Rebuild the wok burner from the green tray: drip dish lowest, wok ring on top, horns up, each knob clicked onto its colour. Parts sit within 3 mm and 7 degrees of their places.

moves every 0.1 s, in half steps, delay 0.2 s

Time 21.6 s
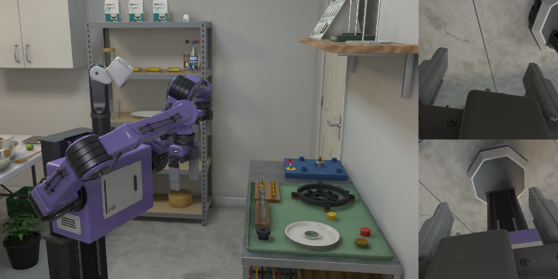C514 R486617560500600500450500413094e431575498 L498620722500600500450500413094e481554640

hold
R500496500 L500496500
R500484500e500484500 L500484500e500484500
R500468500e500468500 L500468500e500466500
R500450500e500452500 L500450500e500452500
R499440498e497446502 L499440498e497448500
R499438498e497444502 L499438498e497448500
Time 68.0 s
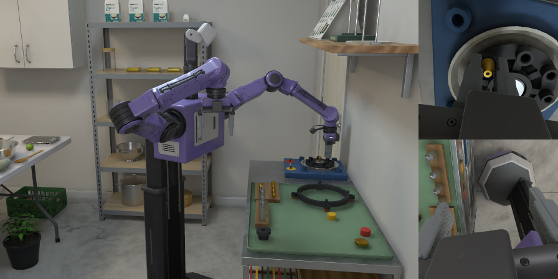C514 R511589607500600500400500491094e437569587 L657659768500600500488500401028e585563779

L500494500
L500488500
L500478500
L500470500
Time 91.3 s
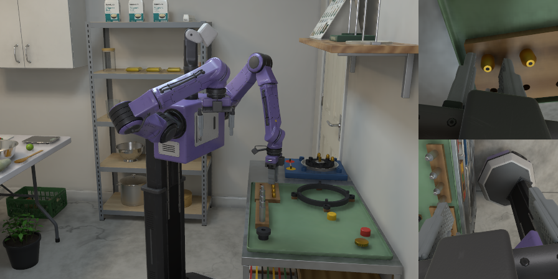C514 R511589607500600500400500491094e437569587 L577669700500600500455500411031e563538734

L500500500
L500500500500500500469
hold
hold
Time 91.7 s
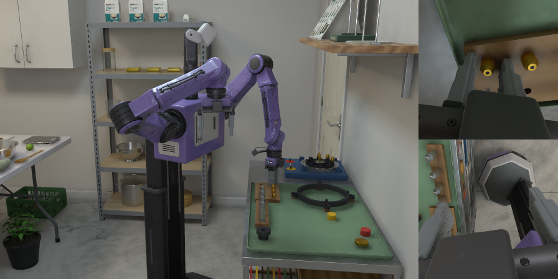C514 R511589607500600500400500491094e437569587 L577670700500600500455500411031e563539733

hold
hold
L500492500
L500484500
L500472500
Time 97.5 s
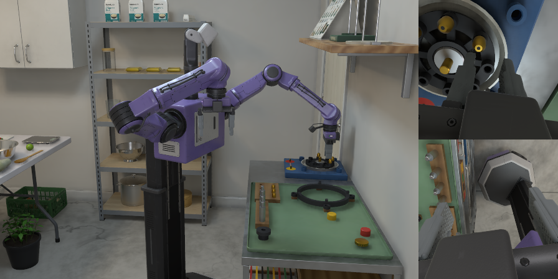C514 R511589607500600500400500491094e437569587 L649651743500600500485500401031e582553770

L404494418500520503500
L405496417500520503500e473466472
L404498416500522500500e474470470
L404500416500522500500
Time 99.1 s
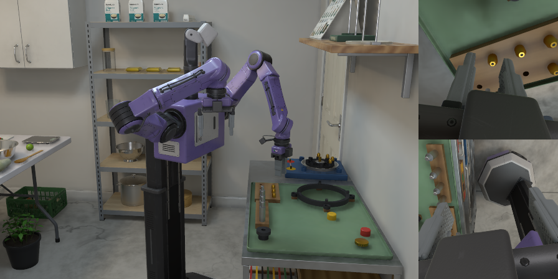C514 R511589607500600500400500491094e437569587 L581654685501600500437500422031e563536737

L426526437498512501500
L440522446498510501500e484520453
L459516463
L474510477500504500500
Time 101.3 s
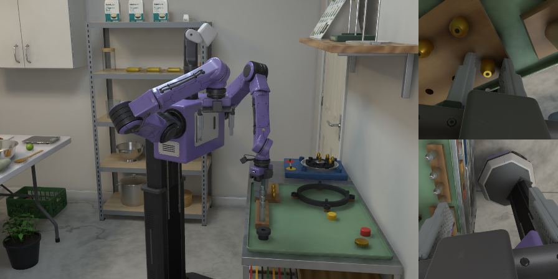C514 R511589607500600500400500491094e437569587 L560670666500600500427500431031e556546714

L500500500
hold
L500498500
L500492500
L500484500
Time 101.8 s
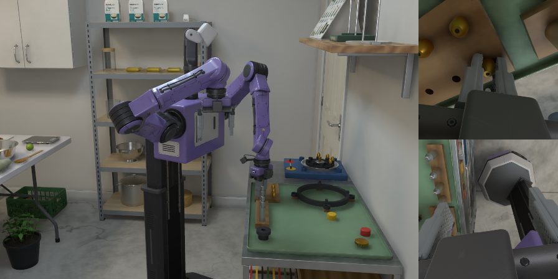C514 R511589607500600500400500491094e437569587 L560670666500600500427500431015e556546714

L500474503
L501466504
L511458516500496500500
L525454532500492500500
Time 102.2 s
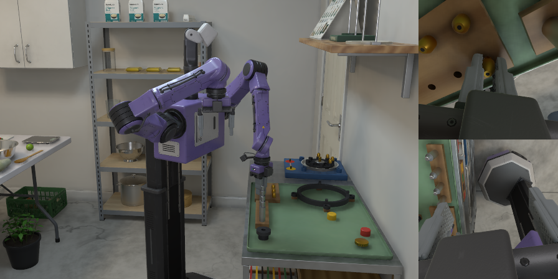C514 R511589607500600500400500491094e437569587 L560667666500600500427500431015e555544715

L544454559500488500500
L557456582501484502500e523464584
L569466598501480502500e527470591
L573474605501478502500
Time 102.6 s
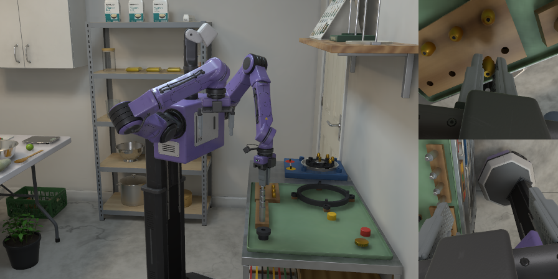C514 R511589607500600500400500491094e437569587 L565659673500600499431500428015e556539723

L576482605500476500500
L576482605502474499500
L576484605502472499500
L576484608502472499500
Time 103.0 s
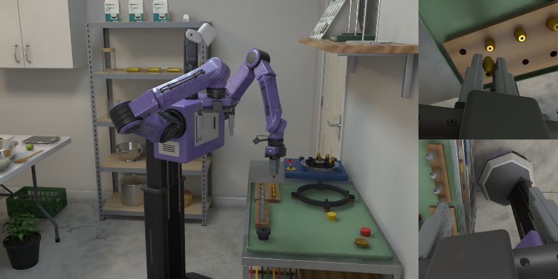C514 R511589607500600500400500491094e437569587 L578654691499600499442499419015e561534740

L577486610502472499500e507496580
L579486609502472499500
L579488609502470499500
L579490609502470499500
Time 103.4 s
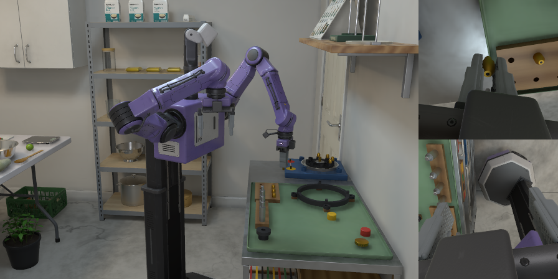C514 R511589607500600500400500491094e437569587 L592651710500600499457499410015e562532754

L579492609502470499500
L579494609502472499500e507516559
L579498609502472499500e512520555
L581502609502472499500e513524550
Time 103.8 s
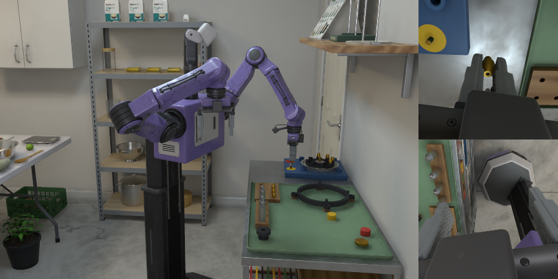C514 R511589607500600500400500491094e437569587 L606649729500600499474499404015e563533767

L580504610502474499500e515526543
L579506609502474499500e519530541
L577508607502476499500e522532538
L575512604502480499500e524536534
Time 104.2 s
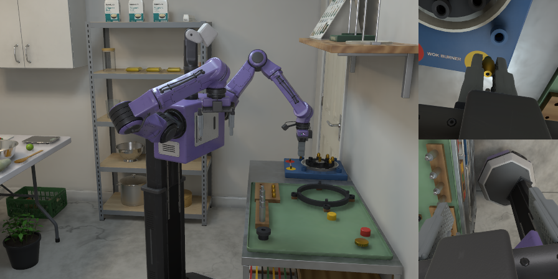C514 R511589607500600500400500491094e437569587 L619650749500600499490498401015e565537777

L566512591502484499500e523536530
L553510575502488499500e519532523
L538506554502490499500e513522515
L525504536e509516509
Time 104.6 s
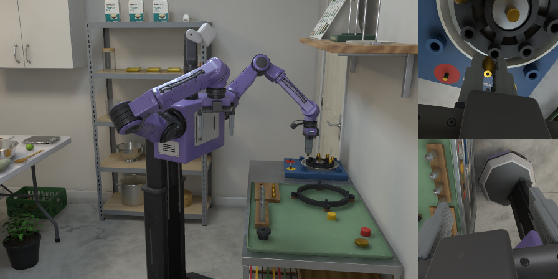C514 R511589607500600500400500491094e437569587 L632652766499600499502499400015e569543784

Le505508504
hold
hold
L500500500
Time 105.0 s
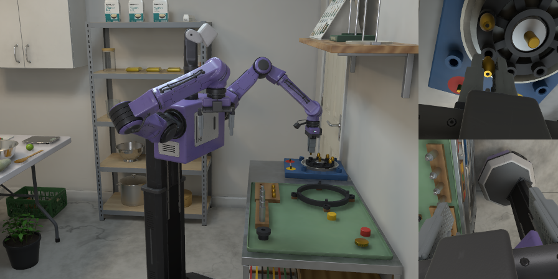C514 R511589607500600500400500491094e437569587 L636653772500600499505499400015e571547786

hold
L500502500
L500510500
L499520498
L499524498
L500522500
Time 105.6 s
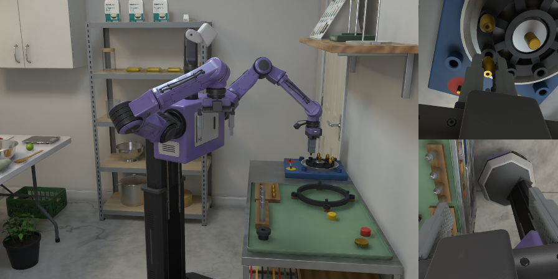C514 R511589607500600500400500491094e437569587 L636654772500600499505499400015e571547786

L501518502
L501516504
L502514503
L502510503
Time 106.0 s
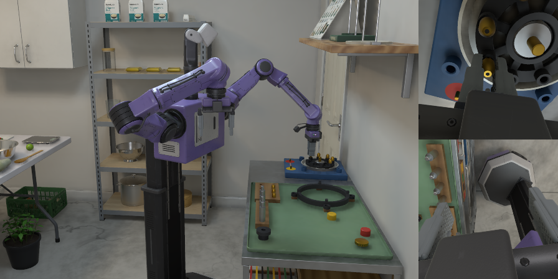C514 R511589607500600500400500491094e437569587 L636658772500600499505499400016e573549786

L501506502
hold
hold
L498502501500500500511
hold
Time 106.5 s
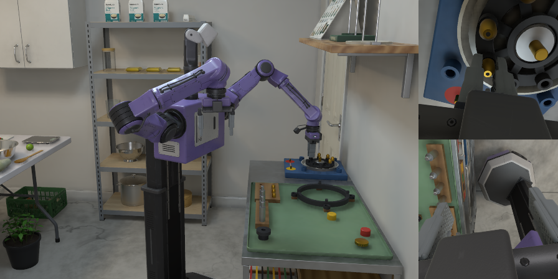C514 R511589607500600500400500491094e437569587 L637659772500600499505499400016e574550786

hold
hold
L500494500
L500488500
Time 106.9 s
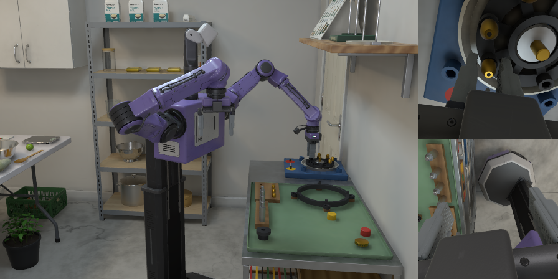C514 R511589607500600500400500491094e437569587 L636660772500600499505499400027e574550786

L500478500
L500470500
L493466490
L482464474500504500500
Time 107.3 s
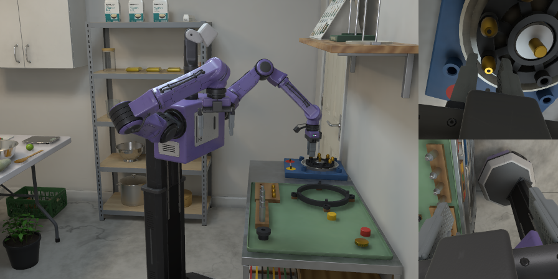C514 R511589607500600500400500491094e437569587 L636657772500600499505499400027e573549786

L464468449500508500504e477466484
L448474426500512500500e474462477
L436482408501514502500e475460468
L428488401501516502500e477462460
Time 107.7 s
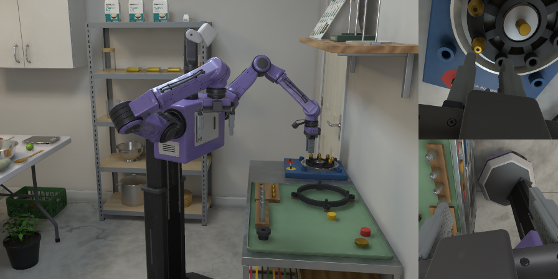C514 R511589607500600500400500491094e437569587 L632651766500600499502499400031e570544785

L425492396501518502500e479466456
L425496396500520500500e481470455
L425500396500520500500e485476454
L426504398500520500500
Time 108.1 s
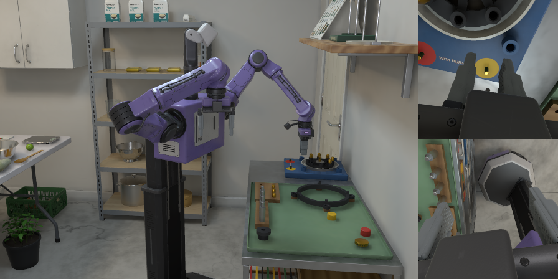C514 R511589607500600500400500491094e437569587 L620649749500600500492500400031e565538778

L426508398498520501500
L427510395498522501500
L427514395498522501500
L428520397498522501500
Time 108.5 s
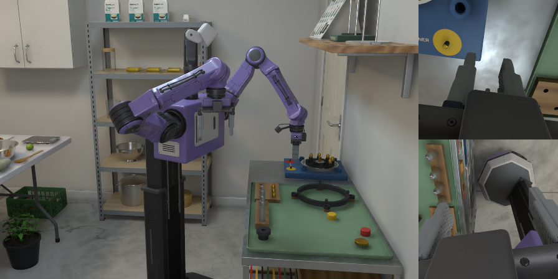C514 R511589607500600500400500491094e437569587 L606650730501600501480501402031e563533768

L428524397498520501500
L426526398498520501500e503506424
L429528398498518501500e501510421
L431530402498516501500e500516420
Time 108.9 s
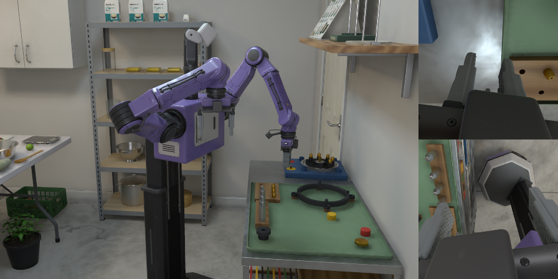C514 R511589607500600500400500491094e437569587 L593653712500600501467501406031e562532755

L438532412498514501500e495518423
L447528425498510501500e495518433
L461522442498508501500e494516450
L474514460e496512466
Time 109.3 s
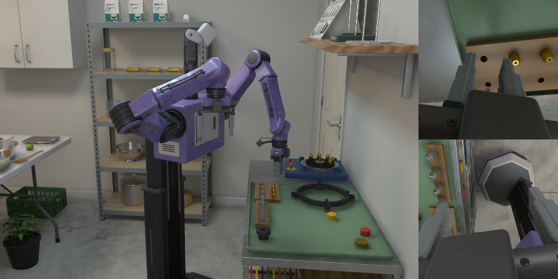C514 R511589607500600500400500491094e437569587 L581659696500600501458501409031e561534740

L484510477e499506481
Le500502493
hold
hold
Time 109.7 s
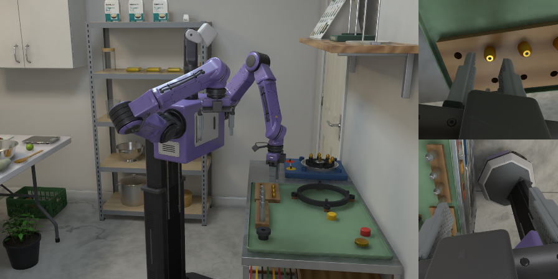C514 R511589607500600500400500491094e437569587 L576661689500600501455501411031e560536732

hold
L500508500499502498500
L500518500
L500528500
L500532500
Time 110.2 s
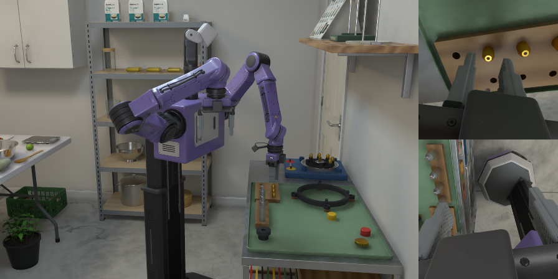C514 R511589607500600500400500491094e437569587 L576662688500600500455500411031e560537732

L500532500
L500530500
L500520500
L500510500
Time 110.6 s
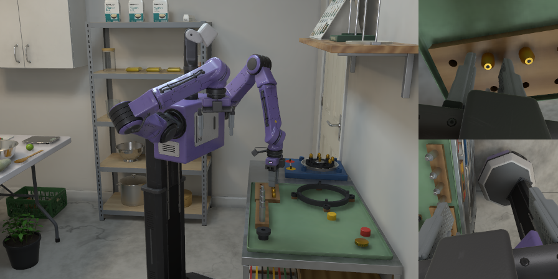C514 R511589607500600500400500491094e437569587 L576667688500600500455500411031e561539728

hold
hold
L500500500500500500469
hold
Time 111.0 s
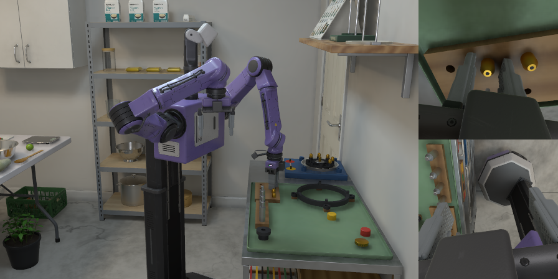C514 R511589607500600500400500491094e437569587 L576670688501600500455500411031e562541726

hold
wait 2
L500492500
L500484500
L500472500
